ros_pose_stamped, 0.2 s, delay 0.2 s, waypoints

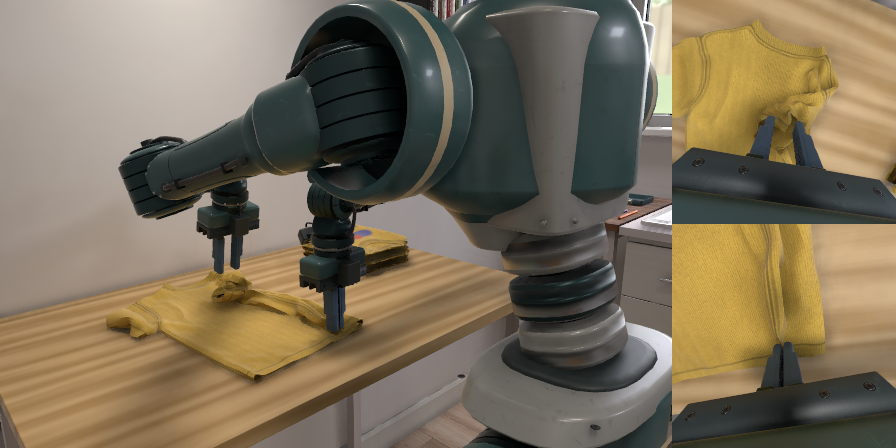R 319 35 822, 0 0 -100, 11 -99 0, 2. L 586 83 873, 18 1 -98, 6 -100 0, 27. Base. Camera -305 561 1186, 74 -63 -23, -65 -76 -2
right_pose: {position: {x: 0.3192, y: 0.0347, z: 0.8221}, orientation: {x: 0.998, y: 0.055, z: -0.002, w: 0.000}}
right_gripper: {position: 0.0022}
left_pose: {position: {x: 0.5857, y: 0.0829, z: 0.8731}, orientation: {x: -0.995, y: -0.032, z: -0.092, w: 0.004}}
left_gripper: {position: 0.0265}
base: {forward: 0.0000, left: 0.0000, turn_left: 0.000}

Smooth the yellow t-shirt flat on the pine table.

right_pose: {position: {x: 0.3191, y: 0.0347, z: 0.8212}, orientation: {x: 0.999, y: 0.052, z: -0.003, w: -0.001}}
right_gripper: {position: 0.0037}
left_pose: {position: {x: 0.5824, y: 0.0791, z: 0.8431}, orientation: {x: -0.996, y: -0.016, z: -0.086, w: 0.004}}
base: {forward: -0.0004, left: 0.0000, turn_left: 0.000}
